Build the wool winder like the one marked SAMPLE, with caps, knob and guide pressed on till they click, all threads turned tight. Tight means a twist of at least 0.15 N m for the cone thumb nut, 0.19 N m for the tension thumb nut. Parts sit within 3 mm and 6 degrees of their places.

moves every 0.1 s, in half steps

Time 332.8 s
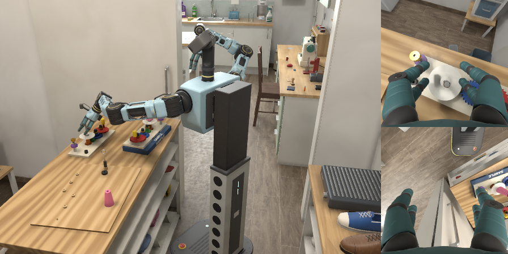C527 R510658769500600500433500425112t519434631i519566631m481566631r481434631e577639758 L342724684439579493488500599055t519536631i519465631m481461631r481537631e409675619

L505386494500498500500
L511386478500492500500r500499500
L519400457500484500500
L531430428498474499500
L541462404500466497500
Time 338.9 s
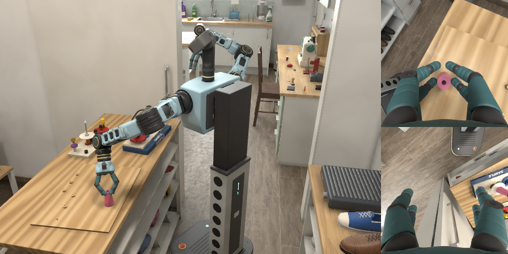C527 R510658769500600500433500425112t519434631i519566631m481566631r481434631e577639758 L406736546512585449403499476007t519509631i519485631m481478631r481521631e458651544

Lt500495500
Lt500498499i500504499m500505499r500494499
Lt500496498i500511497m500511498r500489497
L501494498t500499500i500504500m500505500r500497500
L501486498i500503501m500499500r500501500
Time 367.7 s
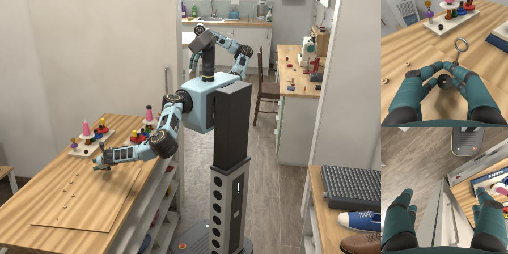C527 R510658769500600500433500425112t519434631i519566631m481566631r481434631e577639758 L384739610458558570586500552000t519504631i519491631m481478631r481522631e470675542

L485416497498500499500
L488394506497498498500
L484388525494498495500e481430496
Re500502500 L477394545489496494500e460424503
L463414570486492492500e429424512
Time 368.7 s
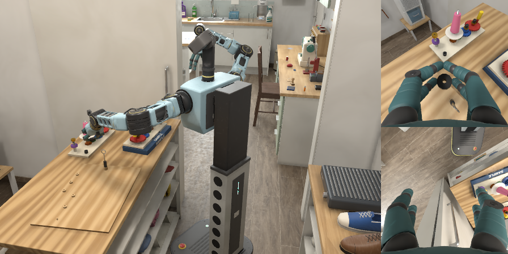C527 R510658769500600500433500425112t519434631i519566631m481566631r481434631e577639758 L369710631459570558581500558000t519504631i519491631m481478631r481522631e444654549

L440474612497484498500
L440474612500484500500
L440474612500484503500
L440476612504486505500
L441476610505486506500
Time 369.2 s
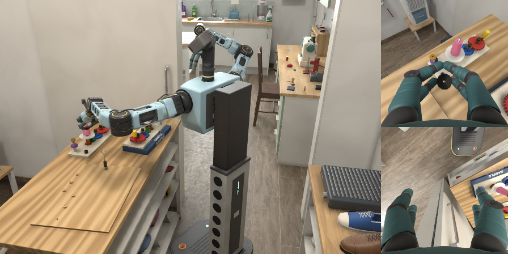C527 R510658769500600500433500425112t519434631i519566631m481566631r481434631e577639758 L355705657454572552575500567000t519504631i519491630m481478631r481522631e424663565

L442476609508486509500
L443480604509486512500e445530598
L446486600512486514500e456520590
L455494588513488517500e467518578
L462500572514490518500e476522567
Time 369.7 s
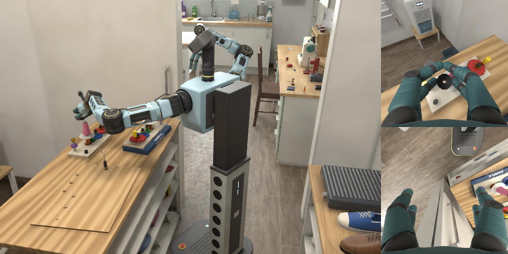C527 R510658769500600500433500425112t519434631i519566631m481566631r481434631e577639758 L344702677445566552569499573000t519504631i519491630m481478631r481522631e412669584

L475504551511494516500
L486508529507496510500
L493506512
hold
hold
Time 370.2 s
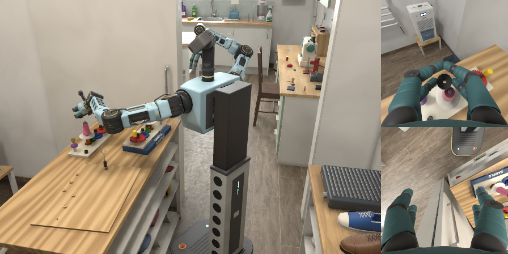C527 R510658769500600500433500425112t519434631i519566631m481566631r481434631e577639758 L339703686439558553566500575000t519504631i519491630m481478631r481522631e411672589

L501500498502500501500
hold
hold
hold
hold
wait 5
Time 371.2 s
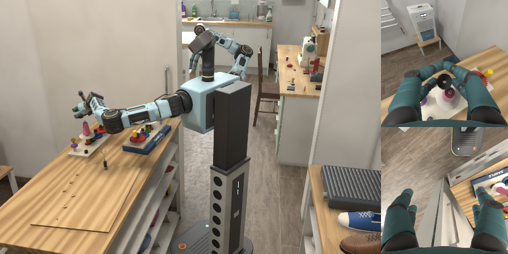C527 R510658769500600500433500425112t519434631i519566631m481566631r481434631e577639758 L339703686438557554566500575000t519504631i519491630m481478631r481522631e411672589

L510502497
L520504497
L530510497
L531512498
L526514499
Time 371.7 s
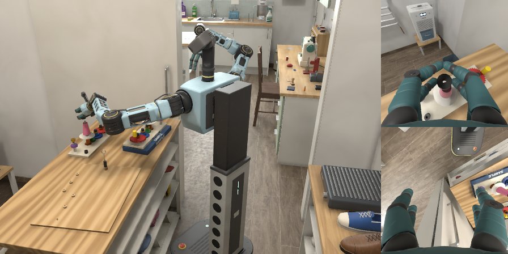C527 R510658769500600500433500425112t519434631i519566631m481566631r481434631e577639758 L343705686438557554566500575000t519504631i519491630m481478631r481522631e411672587

L516514499
L506514499
L501514498
L501516498
L504516498
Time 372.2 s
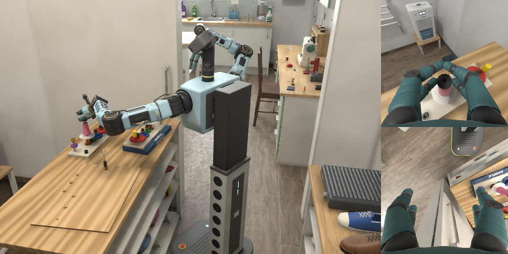C527 R510658769500600500433500425112t519434631i519566631m481566631r481434631e577639758 L344708686438557554566500575000t519504631i519491630m481478631r481522631e412673587

hold
hold
L501500498r500494499
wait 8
Lt500504500i500499500m500503499r500496499
Lt500516501i500488501m500498500r500502500
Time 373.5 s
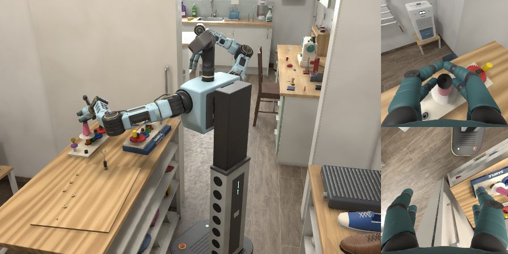C527 R510658769500600500433500425112t519434631i519566631m481566631r481434631e577639758 L344709686438557554566500575000t519506631i519490630m481478631r481522631e412674587

L501498498t500525501i500480501m500493500r500506500
L501492498t500523500i500480501m500493500r500507500
L502482497500498500500t500513499m500494500
L504466491498488499500i500494500
L507452480495474496500t500501500
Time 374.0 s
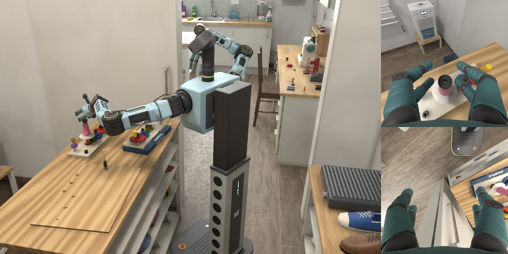C527 R510658769500600500433500425112t519434631i519566631m481566631r481434631e577639758 L344706685437558551563500578043t519530631i519470631m481471631r481529631e412673587

L513442465493450492500
L517438450494428488500
L521446438495406484500t500499500
L519456430494392481500i500501500
L517470426497386478500
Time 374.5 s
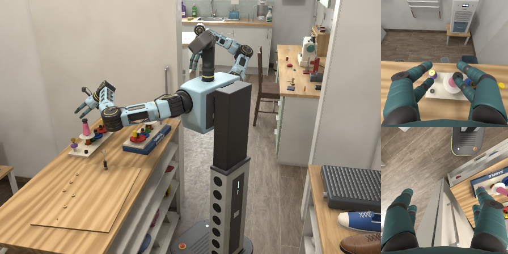C527 R510658769500600500433500425112t519434631i519566631m481566631r481434631e577639758 L347696673426567508511499599043t519530631i519470631m481471631r481529631e409671594

L516484425499382477500e485478588
L511492424502382477500e489460579
L508492422507382478500e491446573
Re497498500 L505492419510382480500e496440562
L500492416513382482500e501442556
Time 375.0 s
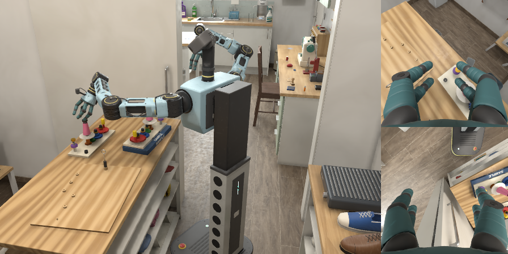C527 R510658769500600500433500425112t519434631i519566631m481566631r481434631e577639758 L349695656454579459433500575042t519529631i519471632m481471631r481529631e407664608

L497492413516382485500e503448547
L494492411520382490500e504452538
L492492407522382494500e506460529
L491492401522384497500e505472521
L490492398524384501500e503482512
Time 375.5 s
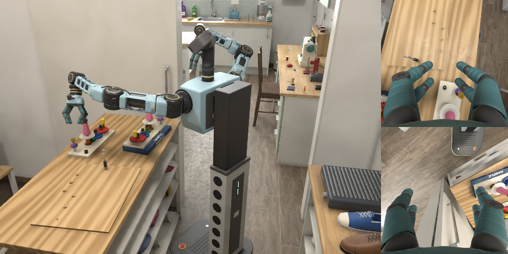C527 R510658769500600500433500425112t519434631i519566631m481566631r481434631e577639758 L348694637501588453400500499042t519529631i519471632m481471631r481529631e407654615

L493494395522384504500e504488505
L494496391521386508500e501492488
L496496388519386511500e501494466
L498496384517386515500e500496433
Re496500502 L503498381514384518500e505500399
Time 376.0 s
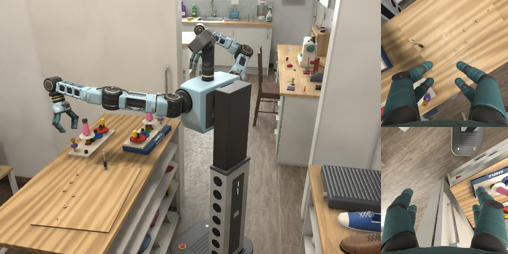C527 R510658769500600500433500425112t519434631i519566631m481566631r481434631e577638758 L347694615524595479434500425042t519529631i519471632m481471631r481529631e407652610

L507498379512384521500
L511498377509384522500
L515498379506386522500
L518500381502386524500
L522508382498384523500
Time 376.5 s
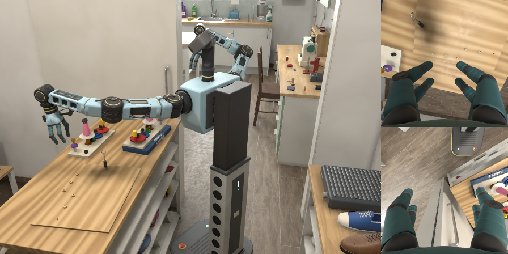C527 R510658768500600500433500425112t519434631i519566631m481566631r481434631e577639758 L348694590515599502512500401042t519529631i519471632m481471631r481529631e413654581

L524516386495386521500
L526526395491394518500
L522532409491406516500
L518528431492428511500
L514520453494450508500
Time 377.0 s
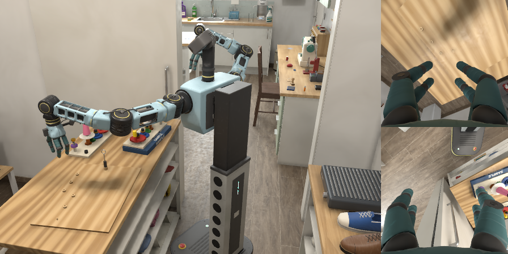C527 R510658768500600500433500425112t519434631i519566631m481566631r481434631e577639758 L352700570501600502572500431042t519529631i519471632m481471631r481529631e426660562

L511510476495472504500
hold
L505500496
hold
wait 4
L503498502
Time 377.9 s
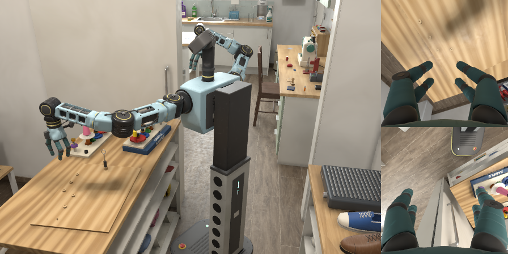C527 R510658768500600500433500425112t519434631i519566631m481566631r481434631e577639758 L353701568500600500578500437042t519529631i519471632m481471631r481529631e428661560

hold
hold
hold
B500500499
B500500493
B500500481
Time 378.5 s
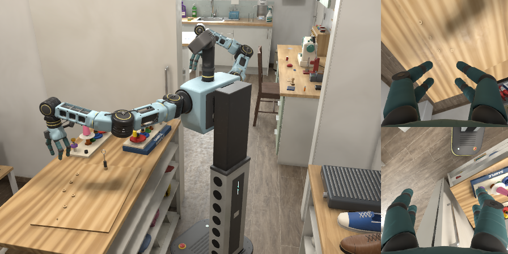C527 R511658768500600500433500426112t519434631i519566631m481566631r481434631e578639758 L352701570500600500577500436042t519529631i519471632m481471631r481529631e427661561

B501501467
B501501455
B502502445
B502502437
B502502430
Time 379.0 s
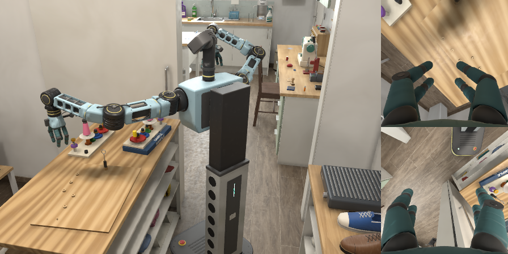C527 R533658770500600500421500439112t519434631i519566631m481566631r481434631e597639747 L341701602500600500564500424042t519529631i519471632m481471631r481529631e413661580

B501501427
B502501426
B502502427
B502502431
B501501439
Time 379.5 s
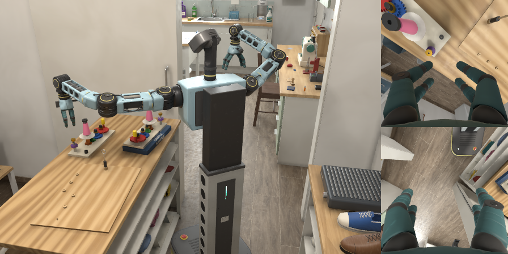C527 R566658764500600500407500463112t519434631i519566631m481566631r481434631e622639724 L337701655500600500541500409042t519529631i519471632m481471631r481529631e399661614

B501501448
B501501459
B501501471
B500500485
hold
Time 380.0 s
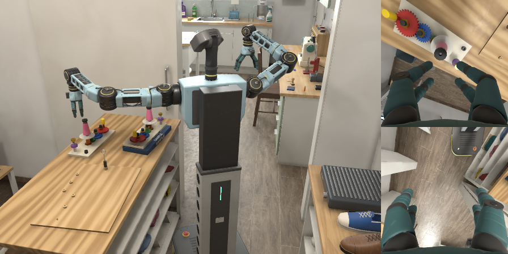C527 R582658757500600500403500476112t519434631i519566631m481566631r481434631e631639710 L340701681500600500528500404042t519529631i519471632m481471631r481529631e396661632

hold
hold
hold
hold
L504506501500496500500t500499500i500502500m500502500r500498500
